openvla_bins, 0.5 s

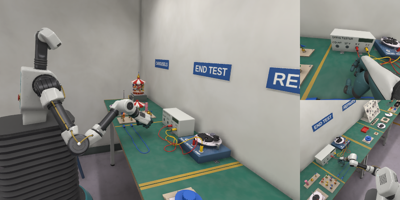R -37 164 1127, -4 72 70, 100 1 4, 13, tips 17 27 107, 18 66 108, 6 44 74, -10 40 66, -21 39 59. Base. Camera 1281, 3 -97 -25

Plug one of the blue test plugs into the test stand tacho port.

75 126 166 120 70 110 33 128 128 128 128 128 128 128 128 128 128 128 128 128 128 128 128 128 128
